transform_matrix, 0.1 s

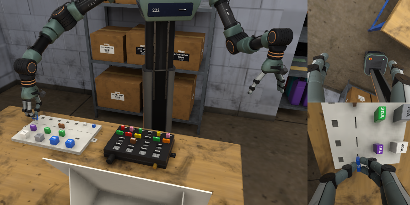R 291 -692 50, 7 -4 -100, 89 -44 8, 4, tips 0 -11 145, 12 10 146, -12 10 146. L 511 351 204, 0 0 -100, 0 -100 0, 126, tips 0 75 145, 12 -74 147, -12 -74 147. Base. Camera 1380 -331 678, -86 17 -48, 19 98 1
right matrix: 0.444 0.893 0.071 0.291 0.896 -0.443 -0.035 -0.692 0.000 0.079 -0.997 0.050; gripper: 0.004; thumb: 0.000 -0.011 0.145; index: 0.012 0.010 0.146; middle: -0.012 0.010 0.146
left matrix: 1.000 0.000 -0.002 0.511 0.000 -1.000 0.000 0.351 -0.002 0.000 -1.000 0.204; gripper: 0.126; thumb: 0.000 0.075 0.145; index: 0.012 -0.074 0.147; middle: -0.012 -0.074 0.147
base: 0.000 0.000 0.000

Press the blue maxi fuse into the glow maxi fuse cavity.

right matrix: 0.444 0.893 0.071 0.291 0.896 -0.443 -0.034 -0.692 0.001 0.079 -0.997 0.050; gripper: 0.000; thumb: 0.000 0.002 0.139; index: 0.012 0.000 0.143; middle: -0.012 0.001 0.143
left matrix: 1.000 0.000 -0.003 0.512 0.000 -1.000 -0.001 0.351 -0.003 0.001 -1.000 0.204
